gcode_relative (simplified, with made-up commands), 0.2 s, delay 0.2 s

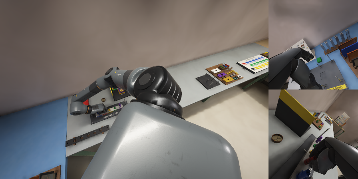R 450 -234 71, -7 -4 -100, -62 -78 7, 4, tips 16 38 122, 25 60 124, 6 57 124, -14 43 56. L 326 404 347, 0 1 -100, -51 -86 -1, 96, tips 17 13 122, 29 -106 123, 6 -107 125, -18 -107 121. Base. Head -65 54. Camera 77 -65 799, 25 -54 -81, -91 -42 0

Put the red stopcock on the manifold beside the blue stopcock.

T1 G91 G1 X0.0 Y-1.0 Z-4.8 A0.0 B0.0 C0.0 S0.0
T1 M100 (thumb) -0.6 -4.5 2.4
T1 M100 (index) 0.0 1.0 0.6
T1 M100 (middle) 0.0 0.9 -0.2
